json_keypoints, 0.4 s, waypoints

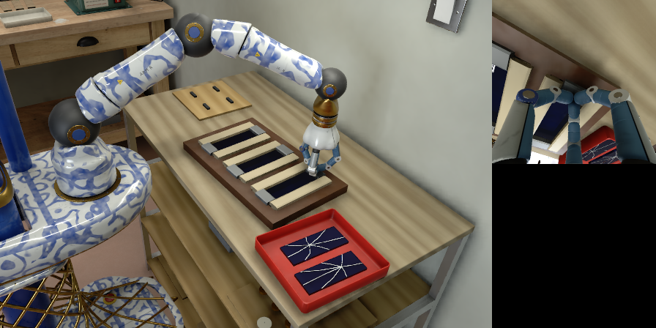R 568 -282 881, -1 1 -100, 2 -100 -1, 3, tips 0 -10 132, 8 5 132, -8 5 132. Base. Camera -147 -930 1592, 48 64 -59, 81 -58 3
{"arm": {"points": [568.7, -283.7, 1000.6, 567.6, -271.0, 880.8, 568.1, -293.9, 880.5], "thumb": [0.0, -10.2, 132.2], "index": [7.8, 4.7, 131.8], "middle": [-7.8, 4.7, 131.9]}, "base": [0.0, 0.0, 0.000]}

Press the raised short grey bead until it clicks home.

{"arm": {"points": [568.1, -282.7, 982.2, 567.7, -270.6, 862.2, 568.2, -294.4, 862.1], "thumb": [0.0, -10.0, 132.5], "index": [8.9, 4.7, 133.2], "middle": [-8.3, 5.4, 132.1]}, "base": [0.1, -0.4, 0.000]}
